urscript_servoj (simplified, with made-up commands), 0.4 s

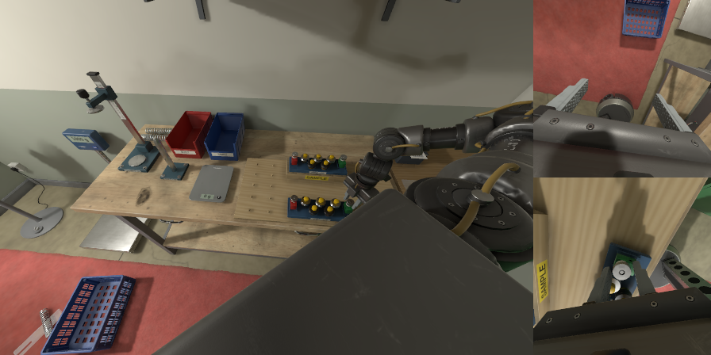R joints 80 92 -114 124 -61 -17 32, 228 -522 82, 0 0 -100, -100 9 0, 37. L joints -68 125 14 45 -50 47 142, 446 758 215, 2 1 -100, 79 -61 1, 110. Torso joints 905. Base. Head -32 52. Camera 89 -40 699, 54 -33 -78, -54 -84 -1
right: servoj([1.3881, 1.6111, -1.9812, 2.1636, -1.0730, -0.3000, 0.5655])
right: rq_move(170)
left: servoj([-1.1906, 2.1800, 0.2407, 0.7861, -0.8689, 0.8203, 2.4755])
left: rq_move(0)
set_torso([0.905])
set_base([0.000, 0.000, 0.0000])
set_head([-0.5647, 0.9005])

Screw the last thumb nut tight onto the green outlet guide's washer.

right: servoj([1.4921, 1.6122, -2.0889, 2.1659, -1.0714, -0.3131, -0.3995])
left: servoj([-1.1978, 2.1793, 0.2483, 0.7822, -0.8703, 0.8181, 2.4729])
set_torso([0.906])
set_base([0.000, 0.000, 0.0001])
